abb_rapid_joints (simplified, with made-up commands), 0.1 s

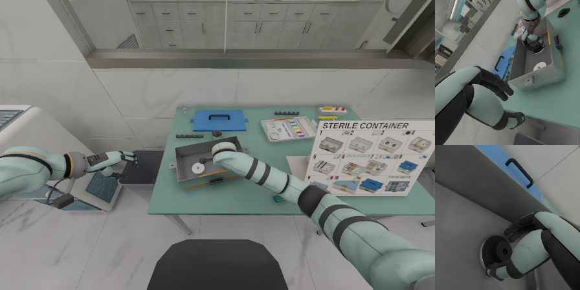R joints 47 18 -51 97 44 -114 110, 494 -26 26, 0 0 -100, 98 -18 0, 53, tips 13 7 105, 17 75 105, 3 71 105. L joints -23 98 14 136 91 -31 11, 361 283 172, 12 -11 -99, -74 66 -17, 31, tips 13 -18 104, 18 -62 105, 4 -62 105. Torso joints 240. Base. Head 0 44. Camera 140 2 579, 62 0 -78, 0 -100 0
T_ROB_R: MoveAbsJ [46.5,17.6,-51.5,96.9,43.8,-114.1,110.1], v10, fine, tool0;
T_ROB_R: g_MoveTo 53.5;
T_ROB_R: Set_thumb [12.6,6.9,104.7];
T_ROB_R: Set_index [17.5,74.5,105.4];
T_ROB_R: Set_middle [3.1,71.4,105.4];
T_ROB_L: MoveAbsJ [-22.6,97.5,14.4,136.2,90.9,-31.3,11.0], v10, fine, tool0;
T_ROB_L: g_MoveTo 31.4;
T_ROB_L: Set_thumb [12.9,-18.0,104.2];
T_ROB_L: Set_index [17.7,-62.0,105.1];
T_ROB_L: Set_middle [3.5,-62.2,104.9];
Set_torso [240.3];
Set_base [0.0,0.0,0.0];
Set_head [0.1,44.1];

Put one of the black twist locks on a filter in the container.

T_ROB_R: MoveAbsJ [47.9,22.0,-53.9,99.1,44.7,-105.0,100.3], v200, fine, tool0;
T_ROB_R: g_MoveTo 73.1;
T_ROB_R: Set_thumb [12.6,-2.5,104.6];
T_ROB_R: Set_index [17.5,83.0,104.8];
T_ROB_R: Set_middle [3.1,82.7,104.8];
T_ROB_L: MoveAbsJ [-3.7,99.4,-7.3,135.4,92.6,-25.6,3.3], v1000, fine, tool0;
T_ROB_L: g_MoveTo 24.5;
T_ROB_L: Set_thumb [12.9,-22.7,103.8];
T_ROB_L: Set_index [17.7,-56.9,104.7];
T_ROB_L: Set_middle [3.6,-58.5,105.0];
Set_base [0.1,0.0,0.0];
